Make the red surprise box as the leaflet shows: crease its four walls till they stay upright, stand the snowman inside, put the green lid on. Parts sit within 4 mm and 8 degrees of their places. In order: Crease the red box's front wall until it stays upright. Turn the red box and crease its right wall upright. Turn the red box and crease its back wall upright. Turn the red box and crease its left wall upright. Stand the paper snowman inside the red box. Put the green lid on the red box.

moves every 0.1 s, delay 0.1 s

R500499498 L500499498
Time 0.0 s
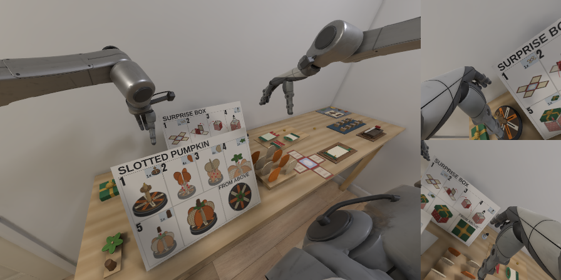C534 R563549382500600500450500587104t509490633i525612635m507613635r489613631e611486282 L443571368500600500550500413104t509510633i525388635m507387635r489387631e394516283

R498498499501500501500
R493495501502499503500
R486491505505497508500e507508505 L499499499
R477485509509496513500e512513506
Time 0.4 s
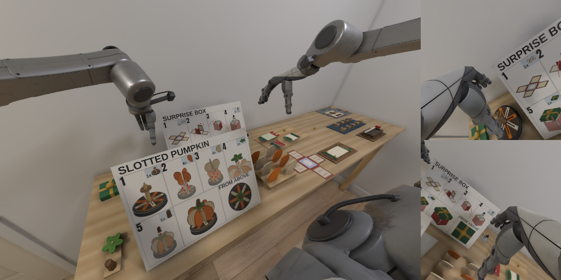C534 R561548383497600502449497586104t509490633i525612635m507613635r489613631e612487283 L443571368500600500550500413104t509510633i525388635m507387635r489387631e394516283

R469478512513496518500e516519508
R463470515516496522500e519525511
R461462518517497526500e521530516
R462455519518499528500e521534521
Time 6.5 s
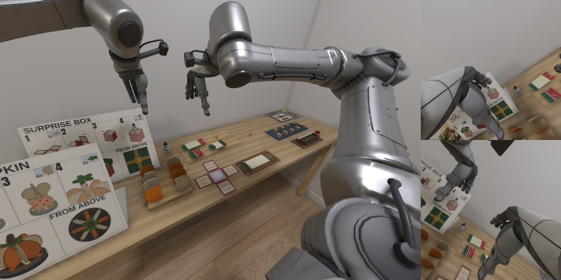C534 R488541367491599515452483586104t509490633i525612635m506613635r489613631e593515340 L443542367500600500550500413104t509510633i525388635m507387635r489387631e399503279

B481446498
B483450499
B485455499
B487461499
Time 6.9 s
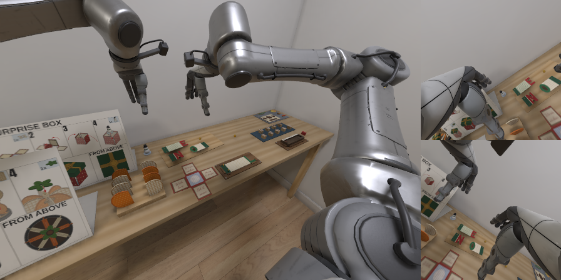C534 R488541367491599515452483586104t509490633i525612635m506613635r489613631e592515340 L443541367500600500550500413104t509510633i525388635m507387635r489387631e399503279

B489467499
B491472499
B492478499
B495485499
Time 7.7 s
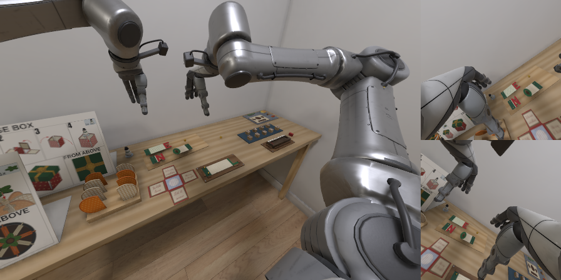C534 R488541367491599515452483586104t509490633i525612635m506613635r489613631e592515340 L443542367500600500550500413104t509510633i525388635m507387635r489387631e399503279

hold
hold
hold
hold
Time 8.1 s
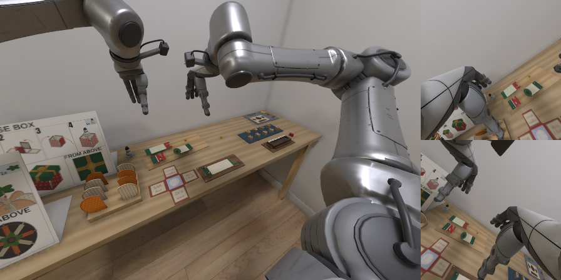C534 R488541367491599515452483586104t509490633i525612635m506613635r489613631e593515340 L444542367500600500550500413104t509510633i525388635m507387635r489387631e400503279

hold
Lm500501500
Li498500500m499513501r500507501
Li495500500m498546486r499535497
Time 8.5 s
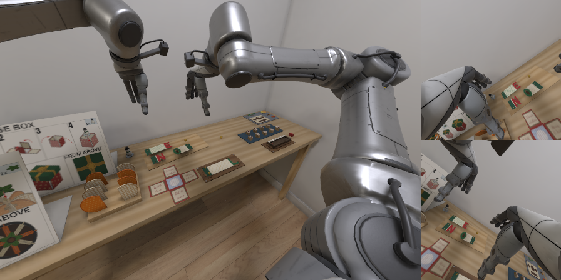C534 R488541367491599515452483586104t509490633i525612635m506613635r489613631e593515340 L443542367500600500550500413104t509510633i525388635m507388635r489387631e400503279

Li493500500m499558464r500565471
Li493500500m501549451r500559448
Lm502522462r503533445
Lm501506482
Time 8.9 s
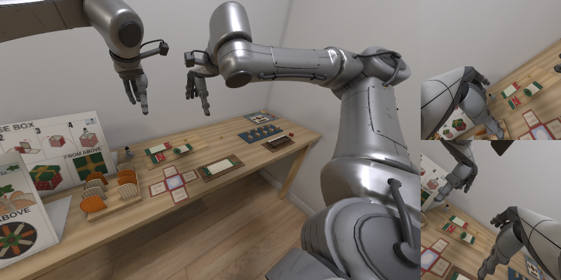C534 R488541367491599515452483586104t509490633i525612635m506613635r489613631e593515340 L443542367500600500550500413077t509510633i518388635m505446603r488449606e400503279

Lm501502492
Lm500500495r500500496
Lm500500496r500500499
Ri498500500m499490500r500496501
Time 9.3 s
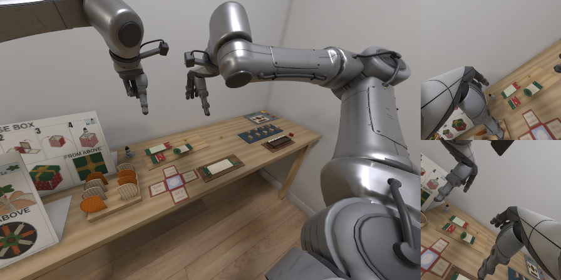C534 R488541367491599515452483586104t509490633i525612635m506613635r489613631e593515340 L443542367500600500550500413074t509510633i516388634m507453582r489457572e400503279

Ri495500500m499463491r499475499
Ri493500500m499441467r499439478
Ri494500499m501448450r500436450
Rm501471459r502459444
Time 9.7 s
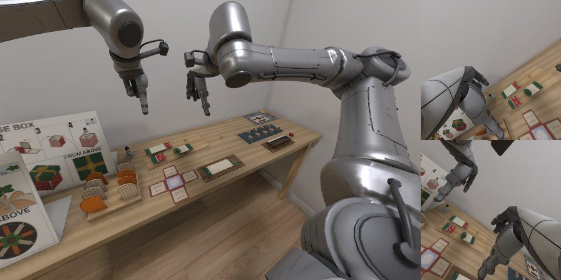C534 R488541367491599515452483586088t509490633i520612635m506576626r487584629e593515340 L443542367500600500550500413074t509510633i516388634m507453581r489457572e400503279

Rm501492480r502488461
Rm501498492
Rm500500494r500500495
hold
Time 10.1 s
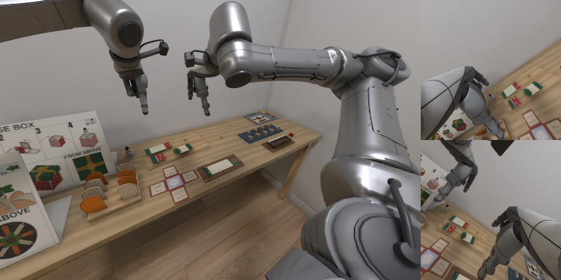C534 R488541367491599515452483586071t509490633i517608636m507547585r489543573e593515340 L443542367500600500550500413074t509510633i516388634m507453581r489457572e400503279

Rt501505501i499499500m500500498 L502503496t501495501i500508502
R500497498t501509501i499496500 L504509493t501491501i500512502
R500496498t502511501i500493500 L506516490501500501500t502489501i500514501
R500496499t502511500i500495499 L508520487t502489500i500511499
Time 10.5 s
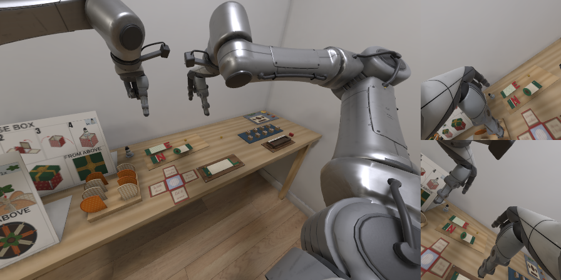C534 R488540367491599515452483586065t509494634i516604637m507547580r489543571e593515340 L444543366500600500550500413066t509506634i516395636m507453581r489456572e399504279

R499496499t502509500 L510524485501499500500t502491499i500509496
R499496498t502509500i500496499 L512527484502499501500t502491496i500509493
R500496498t502510500i500493500 L513530483t502491493i500510491
R500496498t502510500i500490500 L512530482501500501500t502490490i500510491
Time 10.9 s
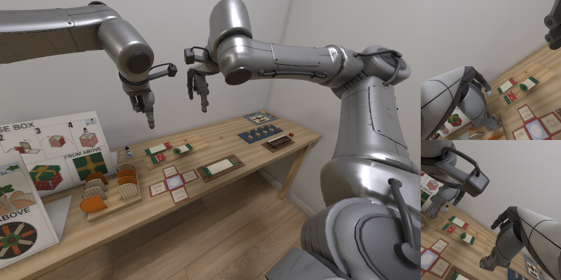C534 R488539367491599515452483586050t511507634i516598636m507547580r489543571e593515340 L448554361499600502550503414045t512492633i516409632m507453581r489456572e397506279

R498502499500498500500t502509500i500490500 L512530482501499500500t503490492i501510495
R494513499500496500500t502509500i500490500 L513530482502499501500t502490495i501509498
R489524501499492499500t502508500i500490500 L513532482t502491498i501503500
R485533502498488498500t501507500i500489500 L513532482501500501500t501494499i500503500
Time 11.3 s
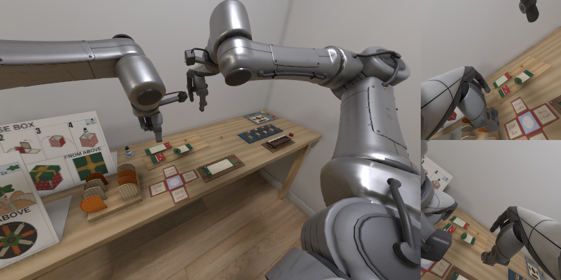C534 R487541367491599514449483585032t513518634i516586636m507547580r489543571e593516341 L454567354497600505551506414027t515480623i517422624m507453581r489456572e397509280

R480539503498484498500t501507500i500489499 L513532482501500501500
R477542503498482499500t501508500i499493499 L513532482502499501500t499501502i501509497m500500499r500500499
R476544503498481499500t501502500i500494500e492520512 L513531482t499506500i500501500m500501500r500500499
R476545504499480498500t501503500i500497500 L513530482501499501500t500503499m500501500r499500500
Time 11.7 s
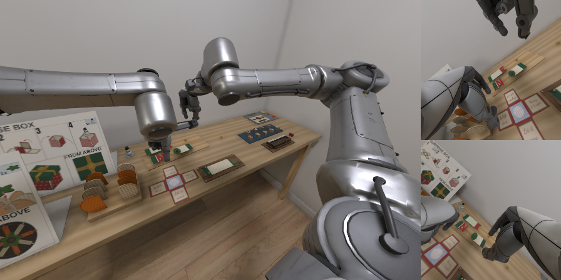C534 R479557369492599509432487572017t515527634i516573635m507547580r489543571e590523345 L460582347496600507552509415019t516475623i517426623m507453580r489456572e399513284

R475544504499480498500t500504499i501495499 L512530482501500501500t500498498m500500501r500500501
R475543504498480498500t501516496i502485496m500500497r500501497 L511528484501500501500t501489498i501506498m500500499r500500499
R475543503498480498500t500501500i499500500m500500501r500501500 L510523485501499501500t502481496i503517493m500500497r500500497
R474543503499479498500t500505499i500495499m500500499r500500499 L511517485501499501500t500499500i500499500m500499500r500501500
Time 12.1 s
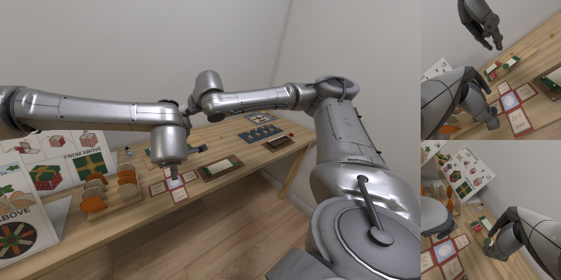C534 R469576371493600504413492549007t516533633i517567634m507547580r489543571e584532351 L465595340494599509552511415019t516475622i517426623m507453580r489456571e403518288

R474542503500479498500t499493502i499508502m500500502r500499502 L510511486m500499501r500500501
R474540504500479498500 L509507487501500500500
R474535504500480498500r500500501 L507507489501500500500m500500501
R475531503499481498500e466514510 L505509491501500501500t500501501
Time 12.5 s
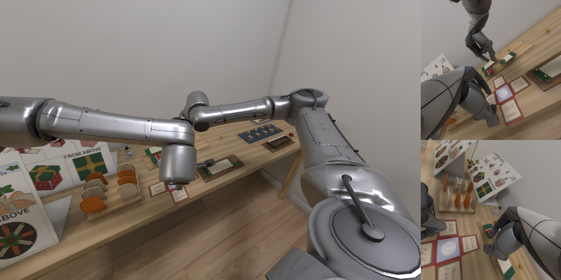C534 R458595373496600501402496520008t516533634i517568635m507547580r489543571e573541357 L469600335493599511553513416017t516472621i518426623m507453580r489457571e407521291

R479527502500484498500e471511507 L503511494
R485523501501489498500 L503512496
R492522500501493499500 L502513496
R497520500500497500500 L501512498
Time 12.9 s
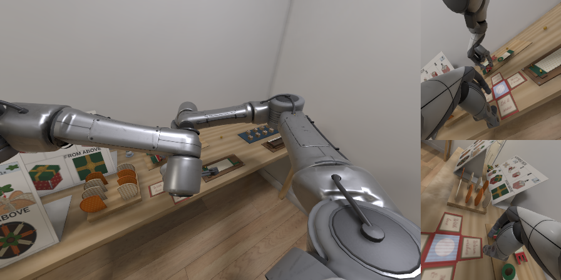C534 R450607374500600500400500497011t515531634i517570635m507547581r489543571e561546360 L471605332493599512553514416018t516473622i517426623m507453580r489457571e410523293

R499517499 L500510498
R499509499 L500506499
hold
hold
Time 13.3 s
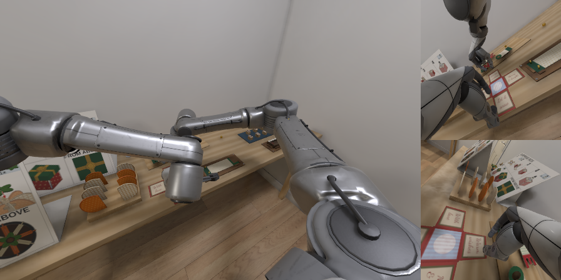C534 R449614374500600500400500494011t515531634i517570635m507547581r489543571e559550360 L471609332492599511553514416018t516473622i517426623m507453580r489457571e411526294

hold
hold
R500499499
hold
R500498498 L499499498
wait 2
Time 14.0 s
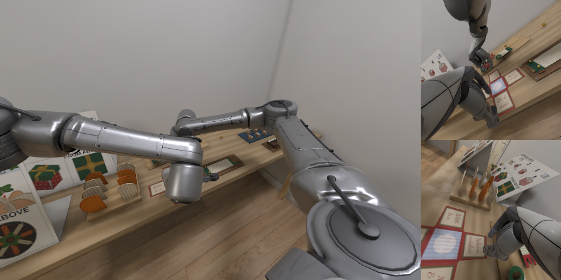C534 R449614374500600500400500494011t515531634i517570635m507547581r489543571e559550360 L471609332493599511553514416018t516473622i517426623m507453580r489457571e411526294

L500499498
hold
R500501498 L500501499
R501508497 L500512499
R502515497 L500523499
R501517498 L500527499
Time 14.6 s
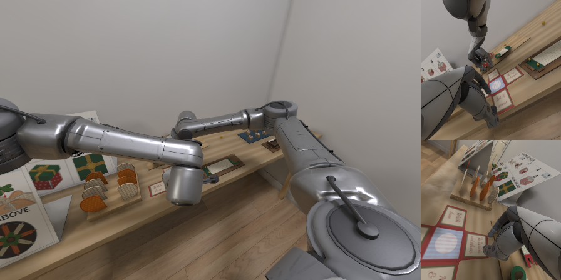C534 R449616374500600500400500495011t515531634i517570635m507547581r489543571e559551360 L471613332493599511553514416018t516473622i517426623m507453580r489457571e411528295

R500515498 L500524499
R500512498 L500514499
R500510498
hold
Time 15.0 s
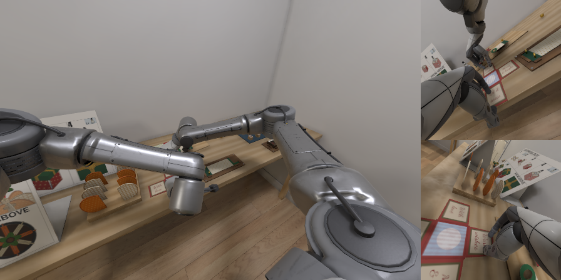C534 R449622374500600500400500495011t515531634i517569635m507547581r489543571e559555360 L471621332493599511553514416018t516473622i517426623m507453580r489457571e413534297

hold
R500505499i499501500 L499500499
L499500499
Ri499502500
Ri499502501
L499503501
R500507499i499503501 L497509502
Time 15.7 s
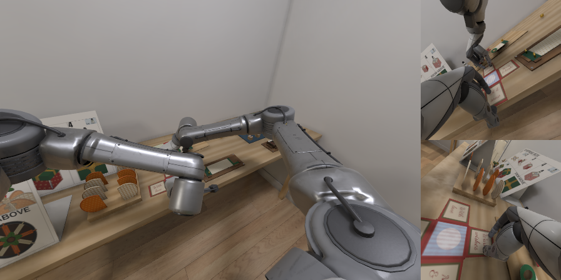C534 R449622374500600500400500494011t515531634i516569635m507547581r489543571e559555361 L471621332493599512553514416018t516473622i517426623m507453580r489457571e413534297

L497511503
R501508499 L497510503
Ri499504501 L497506505501500500500
L495502507
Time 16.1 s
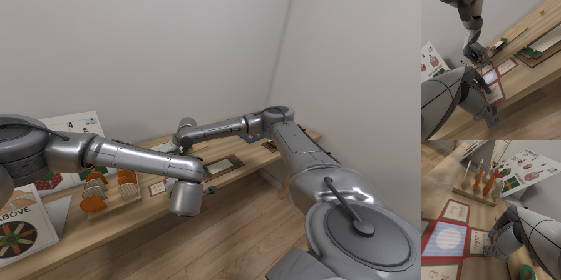C534 R449622374500600500400500494011t515531634i516569635m507547580r489543571e559555361 L470626334492599511553514416018t516473622i517426623m507453580r489457571e412537298

Ri499505501 L495500507
Rt500500501 L497499504
L497497502t501496499
Ri499505501 L498493502t501494499
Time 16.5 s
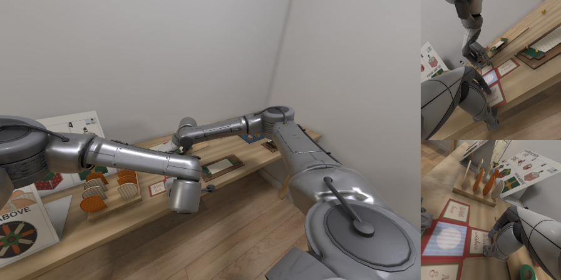C534 R449622374499600500400499494011t515531634i516569635m507547580r489543571e559556361 L469626336492599512552514416022t515477623i517426623m507453580r489457571e412538298

L498489502t501493499
Ri499505501 L497486503t502492499
Rt500499500 L496485504t502492499
L496483506t502491498
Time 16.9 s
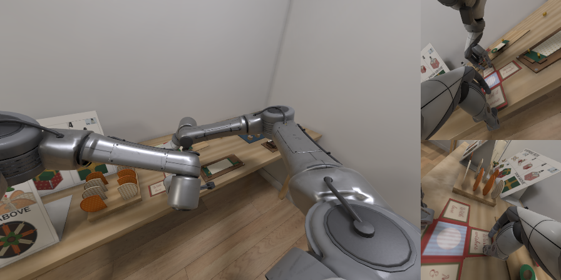C534 R449622374500600500400500494011t515532635i516570635m507547580r489543571e558555361 L469622337492599512553514416022t515478623i517426623m507453580r489457571e411535297

L495482509t502490498
L493483512t502489498
L491484514502500501500t502488498
Rt500498500i499506501 L491485515504500502500t502487498
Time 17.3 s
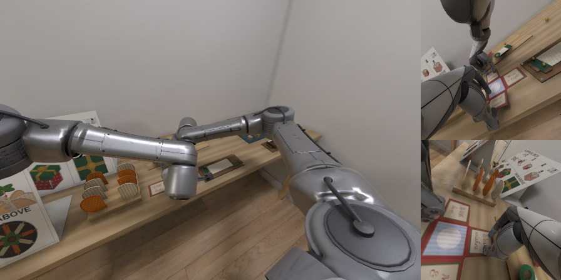C534 R449622375500600500400500494011t515532634i516570635m507547580r489543571e558556361 L467615340493599512552514416023t515478622i517426623m507453580r489457571e409530296

L490488517506499503500t502487498
L489492518506499504500t502488499
L490496518506500504500t501493501
L491496518506500504500t500500501
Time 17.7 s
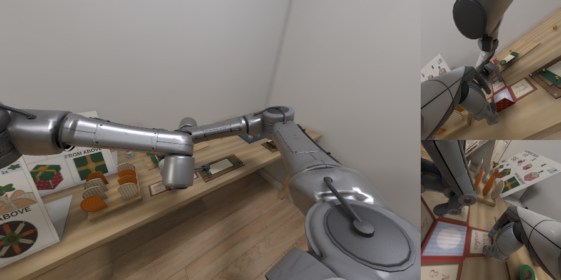C534 R449623375499600500400499494011t515531634i516569635m507547580r489543571e559556361 L463609346489598518552521417011t517466620i517426623m507453580r489457571e408526294

Rt500499501 L490498516506500503500t500503501
L490505515506500503500t499505501
Ri499507501 L491510514506500503500t499505501
L493512512506500504500t499506501
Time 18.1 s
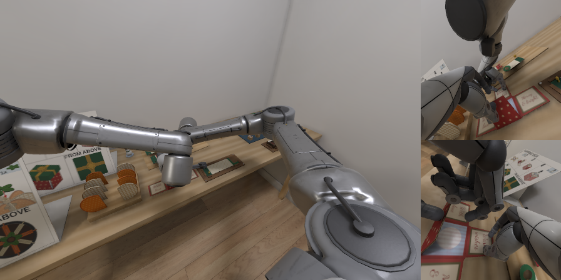C534 R449622374499600500400499494011t515531634i516570635m507547580r489543571e559555361 L459609354484595526551530419012t517467621i517426623m507453580r489457571e409526294

L494513510506500504500t499505501
Rt499497501 L496514507506500503500t499504501
L497514504505500503500
L499513501504500502500t500502500e505515505
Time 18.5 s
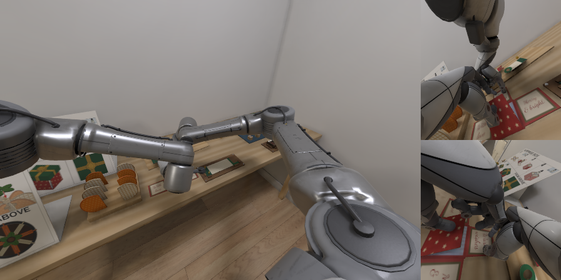C534 R449622374500600500400500494011t515532634i516570635m507547581r489543571e559555361 L457615359479592533549539422018t516473622i517426623m507453580r489457571e412530296

L499511500503500502500
Ri499505502 L499510501502500501500t500501500
L498508501
L498505501
